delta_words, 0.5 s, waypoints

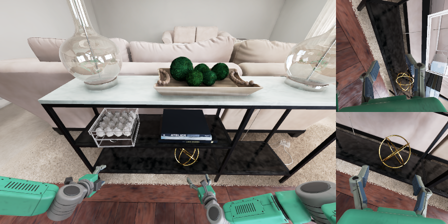R 172 729 344, -17 38 91, 98 0 18, 98. L -330 619 307, 1 68 73, 1 -73 68, 65. Base. Head 0 36. Camera 895, 0 59 81, 100 0 0

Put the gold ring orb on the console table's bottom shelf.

R up 2 near 18 tipaway 0 open 3 L right 0 tipaway 1 B500500500
